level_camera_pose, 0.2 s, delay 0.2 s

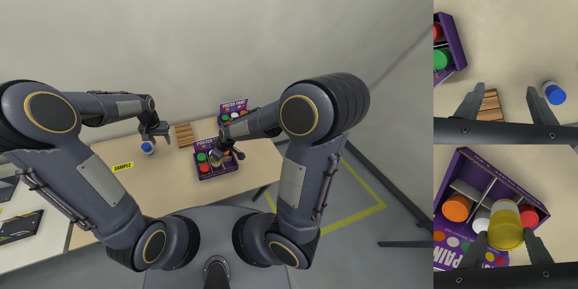R -2 616 360, -24 96 14, -52 -1 -85, 51. L -263 558 403, 0 100 0, -100 0 -2, 59. Base. Head -1 55. Camera 788, 0 82 57, 100 0 0
R500654340476596514448499415051 L434639351500600500400500498059 B500500500 E500500

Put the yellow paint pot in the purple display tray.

R501654341477596514446500416041
